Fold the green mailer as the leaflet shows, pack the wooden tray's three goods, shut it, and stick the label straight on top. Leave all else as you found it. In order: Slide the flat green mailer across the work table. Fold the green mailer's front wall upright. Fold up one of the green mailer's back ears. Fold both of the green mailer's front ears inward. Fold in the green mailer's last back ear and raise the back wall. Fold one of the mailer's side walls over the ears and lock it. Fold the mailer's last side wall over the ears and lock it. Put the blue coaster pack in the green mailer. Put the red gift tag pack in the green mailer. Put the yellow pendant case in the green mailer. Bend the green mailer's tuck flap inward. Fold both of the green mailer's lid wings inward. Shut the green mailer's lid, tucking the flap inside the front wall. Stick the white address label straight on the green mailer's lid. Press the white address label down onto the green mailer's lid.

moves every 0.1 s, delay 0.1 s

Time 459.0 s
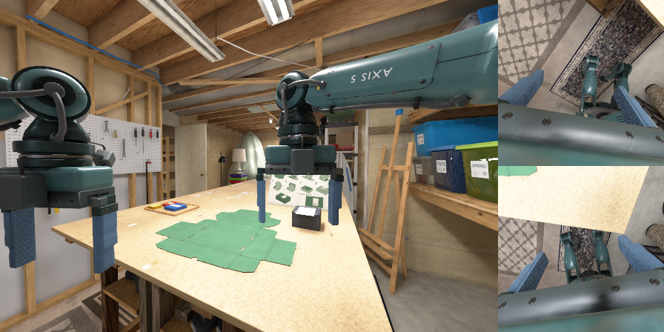C502 R520528321500600501600500492110e567490264 L438538304500600500600500492110e391502248 E505502

hold
R500499500 L500499500
R500495500e500495500 L500495500e500495500
R500490500e500489500 L500490500e500489500
R500485500e500484500 L500485500e500484500
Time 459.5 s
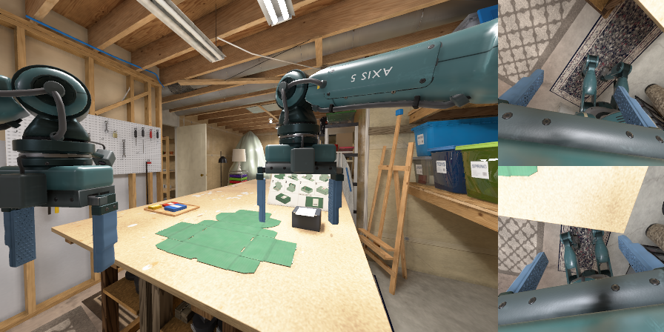C502 R520528321500600501600500492110e566490264 L438537304500600500600500492110e391502248 E505502

R500481500e500481500 L500481500e500481500
R500477500e500479500 L500477500e500479500
R500474500e499479501 L500474500e502477500
R500477500e499479500 L500476500e501478500
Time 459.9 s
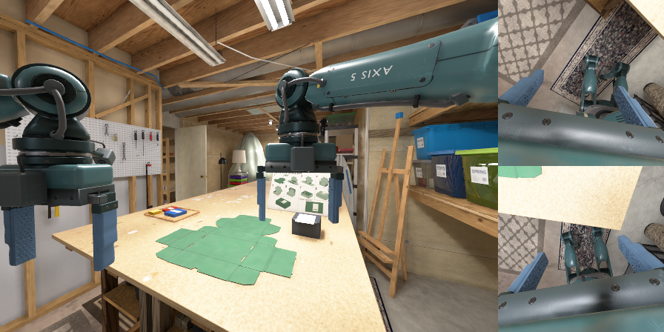C502 R520527321500600501600500492110e566491264 L438537304500600500600500492110e391503248 E505502

R500479500e499480500 L500478500e500479500
R500479500e500480500 L500479500e500480500
R500480500e500480500 L500481500e500480500
R500480500e500480500 L500481500e500480500
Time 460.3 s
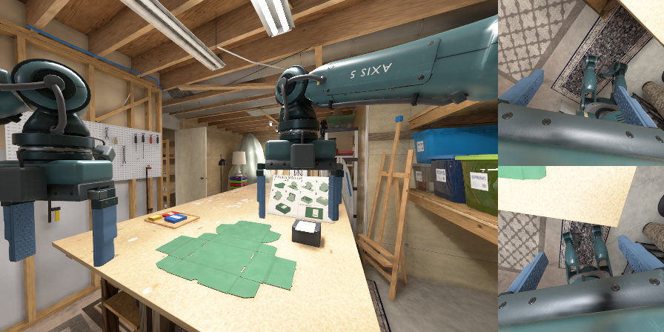C502 R520526321500600501600500492110e566491265 L438536304500600500600500492110e391503248 E505502

R500481500e500480500 L500481500e500480500
R500480500e500480500 L500480500e500480500
R500481500e500480500 L500481500e500480500
R500480500e500480500 L500480500e500480500
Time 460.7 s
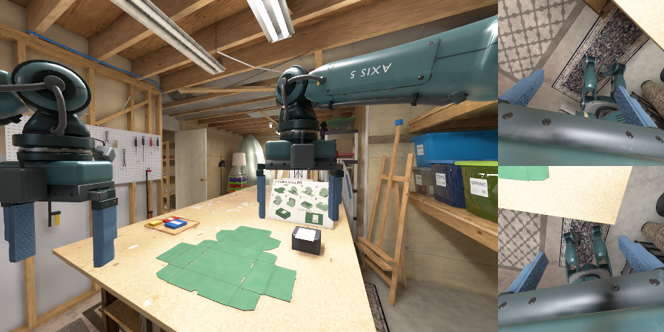C502 R520526321500600501600500492110e566490264 L438536304500600500600500492110e391502248 E505502

R500481500e500480500 L500481500e500481500
R500480500e500480500 L500480500e500480500
R500480500e500480500 L500480500e500480500
R500480500e500480500 L500480500e500480500
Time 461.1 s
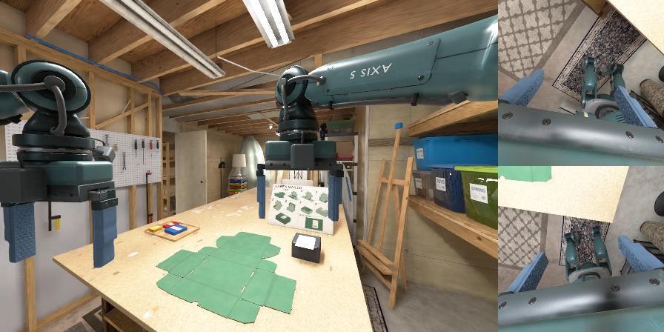C502 R520526321500600501600500492110e566490264 L438536304500600500600500492110e391502248 E505502

R500481500e501480500 L500480500e500480500
R500480500e501480500 L500480500e500480500
R500480500e500480500 L500480500e500480500
R500481500e500480500 L500481500e500481500
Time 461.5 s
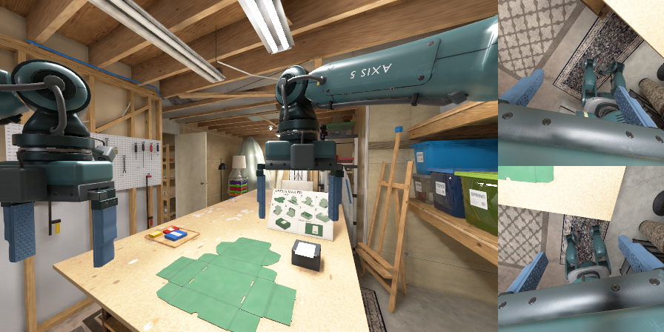C502 R520526321500600501600500492110e566490265 L438536304500600500600500492110e391502248 E505502

R500481500e500480500 L500481500e500481500
R500481500e501480500 L500482500e499481500
R500484500e502480500 L500485500e498481500
R500489500e502483500 L500489500e498485500
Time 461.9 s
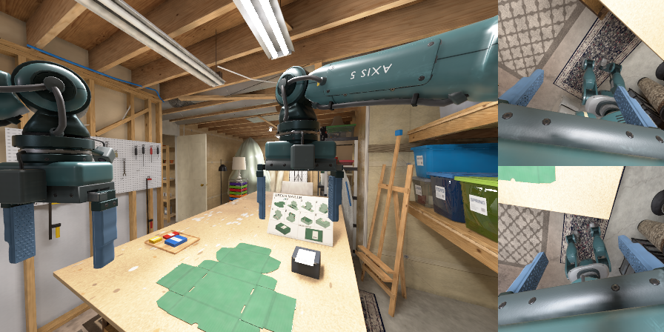C502 R520527321500600501600500492110e566490265 L438537304500600500600500492110e391502248 E505502

R500495500e501491500 L500494500e499492500
hold
hold
hold
R500499500
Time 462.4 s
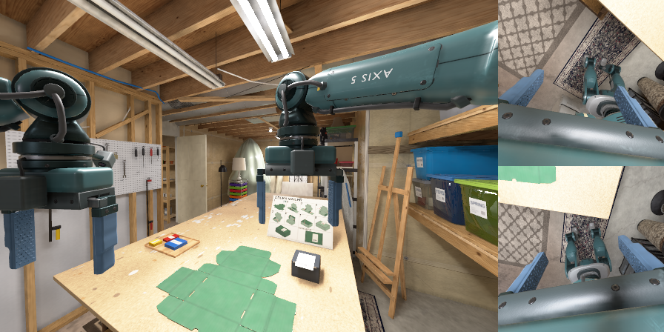C502 R520528321500600501600500492110e567490264 L438538304500600500600500492110e391502248 E505502

hold
hold
B500502499
B501505498
B501507498
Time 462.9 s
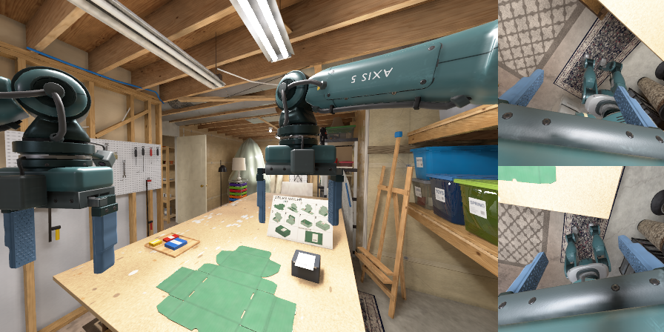C502 R520528321500600501600500492110e566490265 L438538304500600500600500492110e390502249 E505502

B501509497
B502512496
B503514495
B503516494
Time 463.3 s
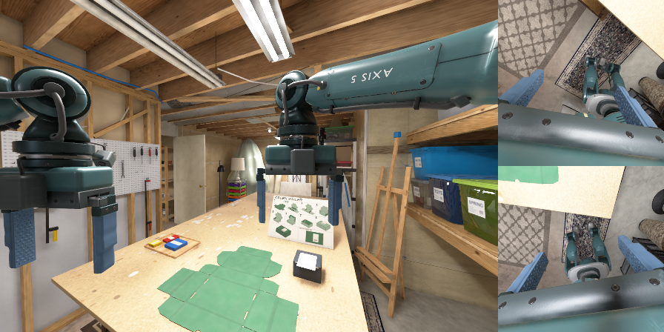C502 R520528321500600501600500492110e567490265 L438538304500600500600500492110e390502249 E505502

B502518493
B503520493
B504522492
B504524491
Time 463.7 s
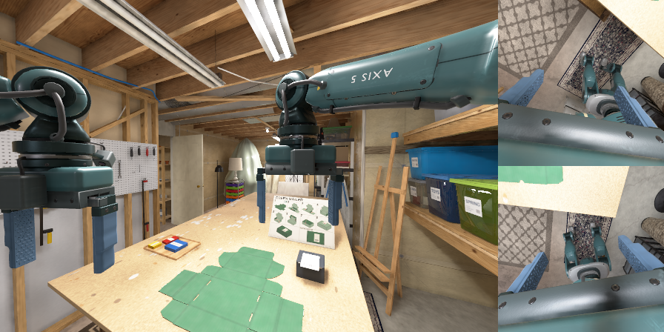C502 R520528321500600501600500492110e567490265 L438538304500600500600500492110e390502249 E505502

B504526491
B504528490
B504530489
B505531489
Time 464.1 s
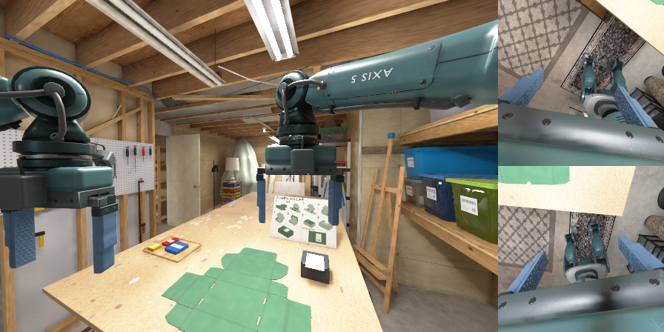C502 R520528321500600501600500492110e567490265 L438538304500600500600500492110e390502249 E505502

B505532489
B506534488
B506535487
B506536487
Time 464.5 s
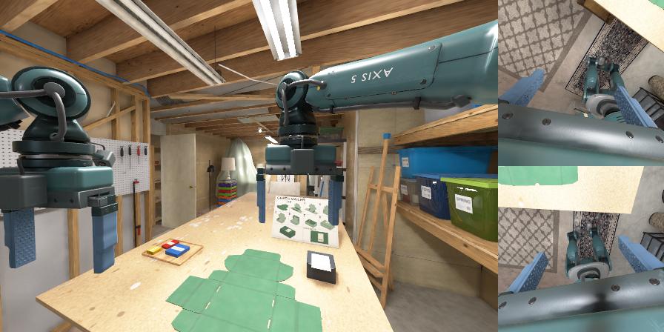C502 R520528321500600501600500492110e567490265 L438538304500600500600500492110e391502248 E505502

B506536487
B506537487
B506538487
B506539486
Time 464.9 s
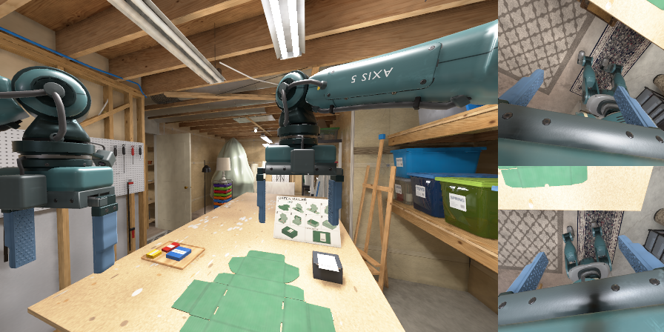C502 R520528321500600501600500492110e567490264 L438538304500600500600500492110e390502248 E505502

B506539486
B506539486
B507540486
B507540485
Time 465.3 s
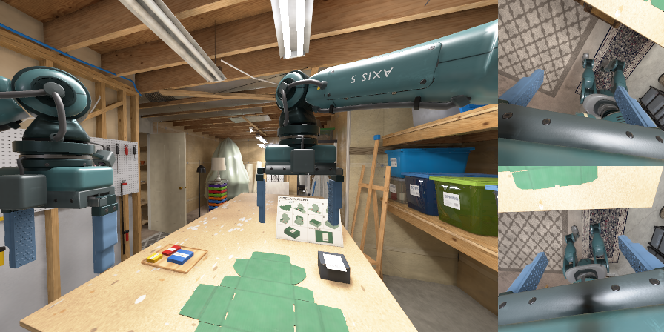C502 R520528321500600501600500492110e567490265 L438538304500600500600500492110e390502249 E505502

B507540485
B506539486
B506538487
B506538487
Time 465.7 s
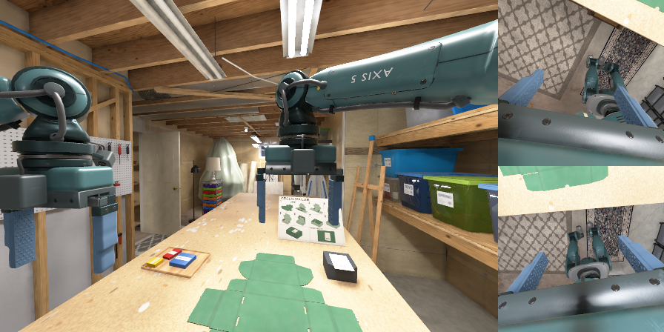C502 R520528321500600501600500492110e567490265 L438538304500600500600500492110e391502248 E505502

B506537487
B506536487
B506535487
B505534487
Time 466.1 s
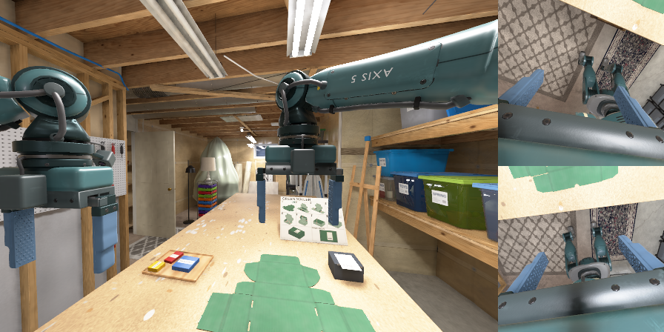C502 R520528321500600501600500492110e567490264 L438538304500600500600500492110e391502248 E505502

B505534488
B505532489
B505530489
B505528490
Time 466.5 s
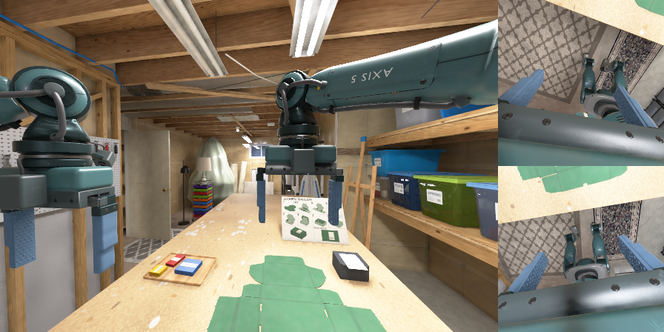C502 R520528321500600501600500492110e567490264 L438538304500600500600500492110e391502248 E505502

B504527490
B504525491
B504523492
B504521493
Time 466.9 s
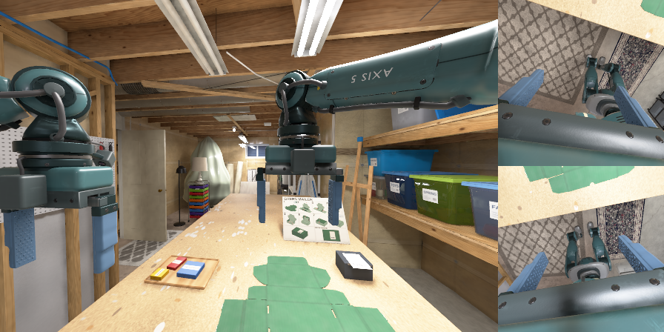C502 R520528321500600501600500492110e567490265 L438538304500600500600500492110e391502249 E505502

B503519493
B502517493
B502515494
B502513496
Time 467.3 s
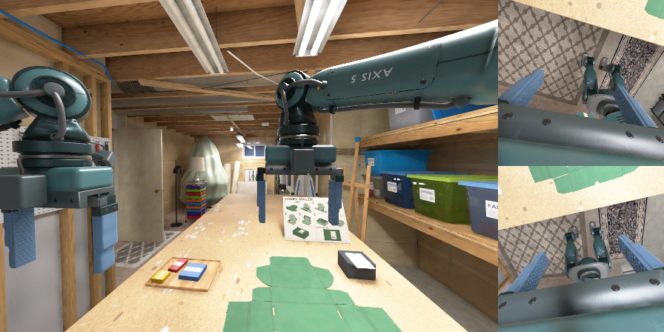C502 R520528321500600501600500492110e567490265 L438538304500600500600500492110e391502249 E505502

B502511497
B501508497
B501506498
hold
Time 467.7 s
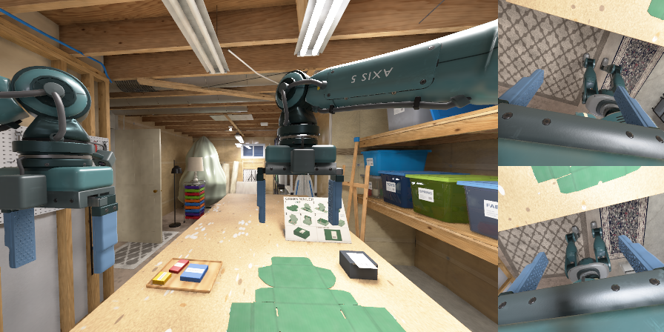C502 R520528321500600501600500492110e567490264 L438538304500600500600500492110e391502248 E505502

B500501499
hold
hold
hold
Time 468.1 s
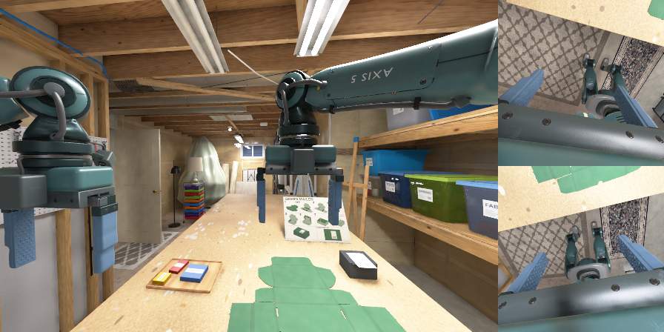C502 R520528321500600501600500492110e567490265 L438538304500600500600500492110e391502248 E505502

hold
E500503
E497521
E494551
E490584
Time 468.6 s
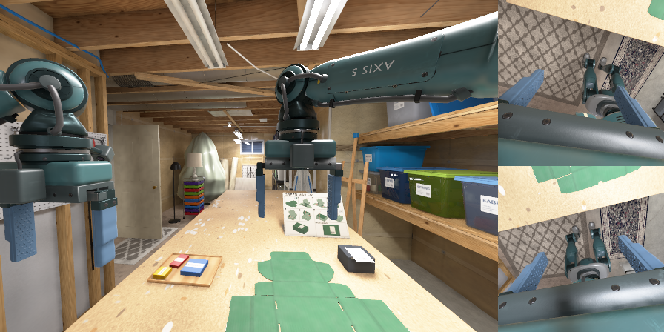C505 R519527321500600501600500493110e566489265 L437537303500600500600500493110e390501247 E505504

E487609
E485618
E486608
E490581
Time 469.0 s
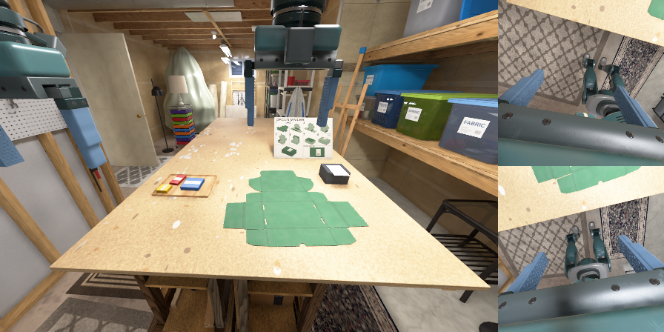C534 R513515322500600501600500499110e564477269 L432524298500600500600500499110e389489240 E501534

hold
hold
hold
hold
